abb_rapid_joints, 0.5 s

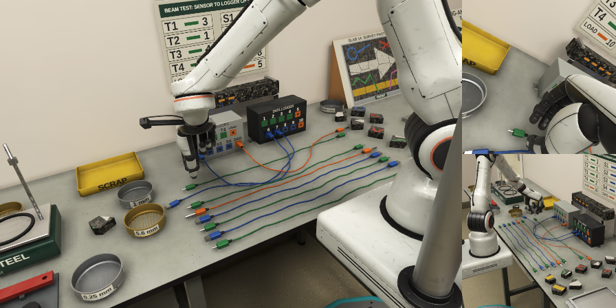R joints -48 19 113 -66 48 91, 521 354 74, 1 3 -100, 97 -26 0, 19, tips 21 46 177, 33 87 178, 9 86 178, -14 57 94, -30 56 84. Torso joints 468. Base. Camera -234 552 539, 80 -34 -49, -44 -90 -9
MoveAbsJ [-47.9,19.0,113.0,-65.7,47.7,90.7], vmax, fine, tool0;
g_MoveTo 19.0;
Set_thumb [21.4,46.4,176.9];
Set_index [33.4,86.9,178.0];
Set_middle [8.6,86.5,178.2];
Set_ring [-13.9,56.9,93.6];
Set_little [-30.1,55.9,84.0];
Set_torso [468.4];
Set_base [0.0,0.0,0.0];

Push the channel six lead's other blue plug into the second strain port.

MoveAbsJ [-46.9,14.6,119.9,-65.6,30.6,83.1], vmax, fine, tool0;
g_MoveTo 19.2;
Set_thumb [20.9,46.5,177.1];
Set_index [33.6,86.3,178.2];
Set_middle [8.8,87.1,177.7];
Set_little [-29.7,56.0,84.2];
